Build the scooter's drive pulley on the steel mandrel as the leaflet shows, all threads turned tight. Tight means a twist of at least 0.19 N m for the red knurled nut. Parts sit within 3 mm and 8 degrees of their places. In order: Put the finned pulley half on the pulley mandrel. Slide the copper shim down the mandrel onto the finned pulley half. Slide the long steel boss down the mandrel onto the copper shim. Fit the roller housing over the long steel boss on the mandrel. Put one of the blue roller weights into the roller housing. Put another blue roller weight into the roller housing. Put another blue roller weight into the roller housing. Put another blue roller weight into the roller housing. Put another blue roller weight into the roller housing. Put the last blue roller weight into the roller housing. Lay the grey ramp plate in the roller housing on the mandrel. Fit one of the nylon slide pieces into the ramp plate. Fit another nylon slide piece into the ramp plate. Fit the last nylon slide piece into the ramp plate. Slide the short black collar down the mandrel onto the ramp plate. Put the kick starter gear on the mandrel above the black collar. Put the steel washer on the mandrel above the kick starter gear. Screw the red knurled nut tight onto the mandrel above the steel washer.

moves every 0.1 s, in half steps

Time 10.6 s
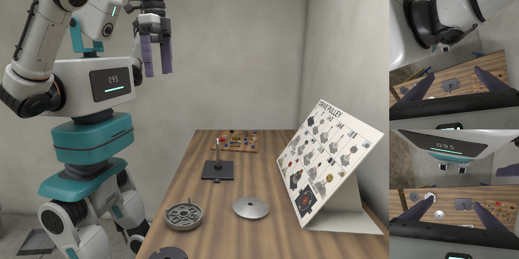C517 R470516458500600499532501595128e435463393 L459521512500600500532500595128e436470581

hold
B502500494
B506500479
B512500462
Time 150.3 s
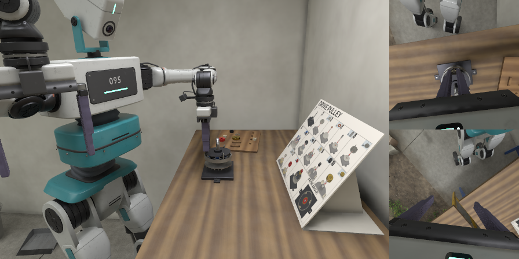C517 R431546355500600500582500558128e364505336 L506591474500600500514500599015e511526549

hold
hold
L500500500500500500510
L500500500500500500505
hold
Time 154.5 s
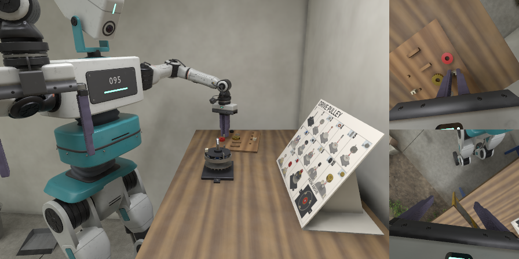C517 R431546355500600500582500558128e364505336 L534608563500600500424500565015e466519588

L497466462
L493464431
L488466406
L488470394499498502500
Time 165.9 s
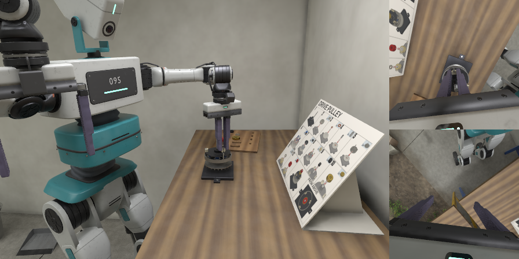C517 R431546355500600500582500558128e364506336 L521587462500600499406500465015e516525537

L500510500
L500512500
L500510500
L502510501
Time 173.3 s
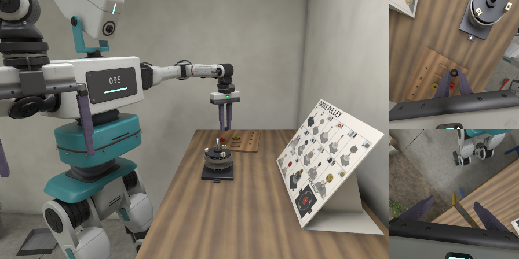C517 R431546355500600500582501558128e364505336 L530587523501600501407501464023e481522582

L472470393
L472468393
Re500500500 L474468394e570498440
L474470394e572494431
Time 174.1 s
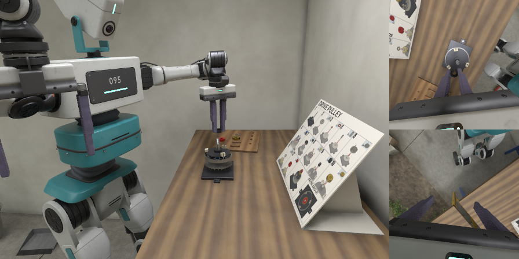C517 R431546355500600500582501558128e364505336 L519575479500600501407501464023e510521552

L487500448
L495516479
L499516497
L500506500
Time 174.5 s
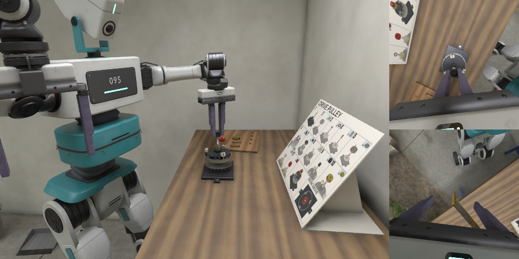C517 R431546355500600500581500558128e364505336 L517576472500600500407500464023e513521546

hold
hold
L500510500
L500522500
L502530501
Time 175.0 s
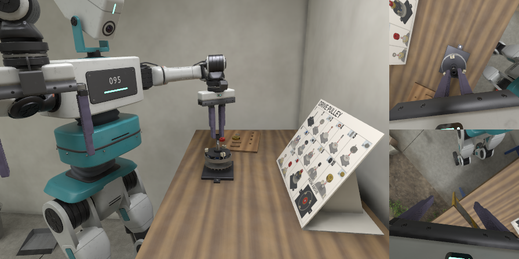C517 R431546355500600500582500558128e364505336 L517579472500600500407500464023e513522546

L500532500
L500536500
L500536500
L500532500
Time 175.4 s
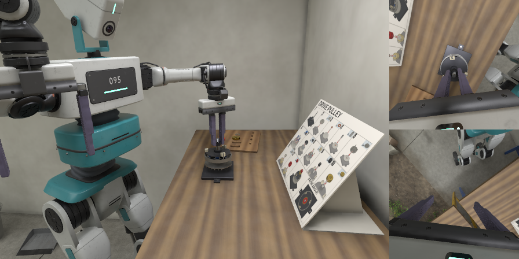C517 R431546355500600500582500558128e364505336 L517586472500600500407500464023e512525547

L500524500500500500510
L500514500500500500507
hold
hold
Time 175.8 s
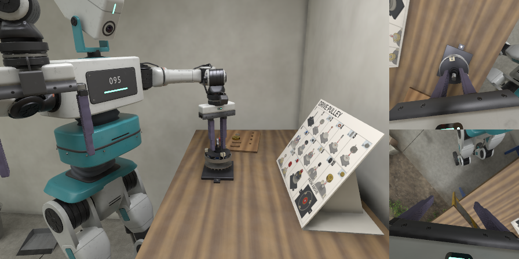C517 R431546355500600500582500558128e364505336 L517590472500600500407500464033e512526547

hold
hold
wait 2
L500488500
L500472500
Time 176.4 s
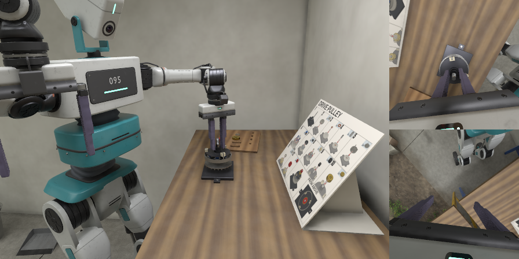C517 R431546355500600500582500558128e364505336 L517589472500600500407500464030e512526547

L499448502
L503430508
L513438536
L526462568499500502517
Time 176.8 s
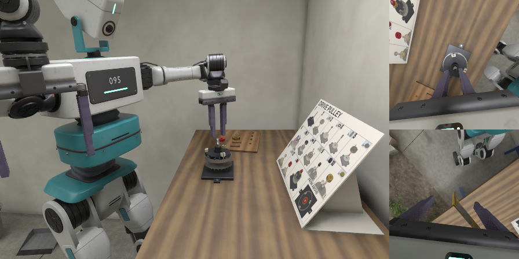C517 R431546355500600500582500558128e364505336 L518576475501600500407501464030e511522549

L531500588
L533528596
L535540597
L536540595
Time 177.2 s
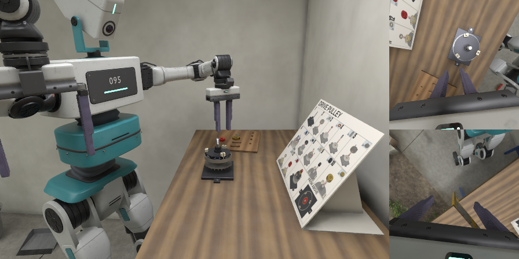C517 R431546355500600500581500558128e364505336 L526580496500600499407499464046e500523566

L533540596
L535540597
L535540597
L533540596
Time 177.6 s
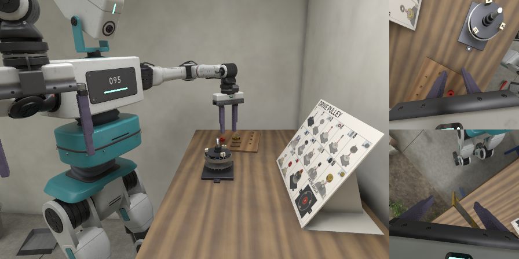C517 R431546355500600500582500558128e364505336 L533589517499600499407499464047e488523577

L533540596
L535540597
L535540597
L534538595
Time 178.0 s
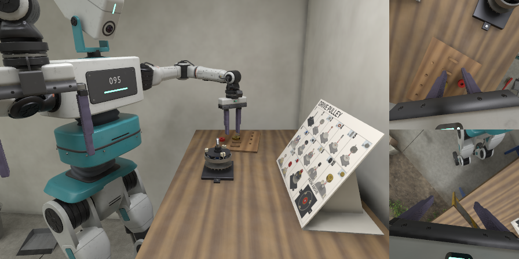C517 R431546355500600500582500558128e364505336 L541598539499600499407499464047e480522582

L530534586
L526530572
L520522553
L513512532
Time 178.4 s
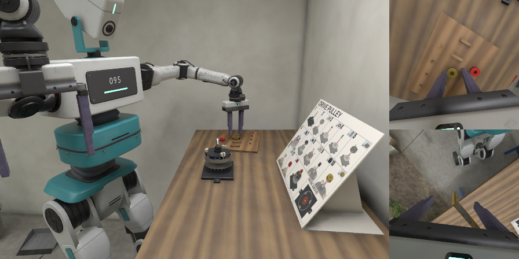C517 R431546355500600500582500558128e364505336 L547604555499600499407499464047e479521583

L504506513
L501502503
hold
hold
hold
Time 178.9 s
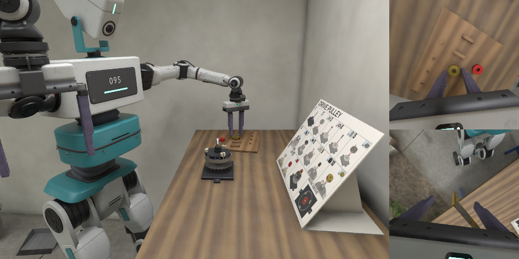C517 R431546355500600500582500558128e364505336 L547605557500600500407500464047e479521583

L501510498
L501522498
L500526500
L500524500501500498479
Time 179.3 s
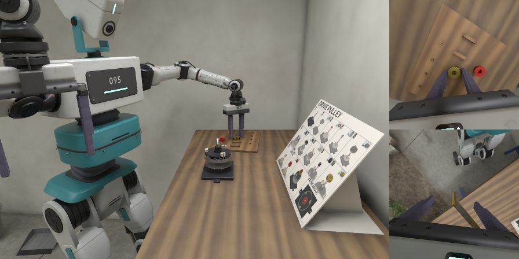C517 R431546355500600500582500558128e364505336 L547609557500600500407500464047e480522583

L500514500
L500504500
hold
L500498500
L500488500
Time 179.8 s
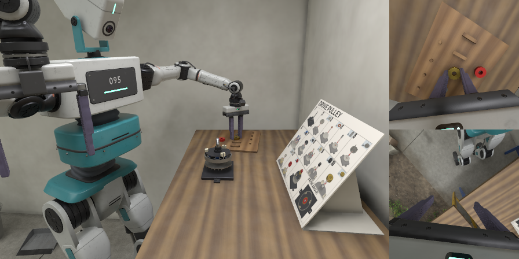C517 R431546355500600500582500558128e364505336 L547610557500600500407500464037e480522582

L499474493
L490462468
L478458439
L470458419
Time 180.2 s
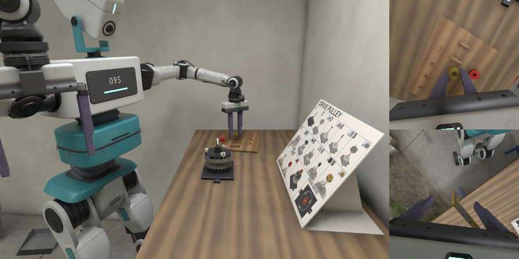C517 R431546355500600500582500558128e364505336 L546604552501600500407501464037e479521583

L466460405
L465460398499500502500
L463460397
L462462399
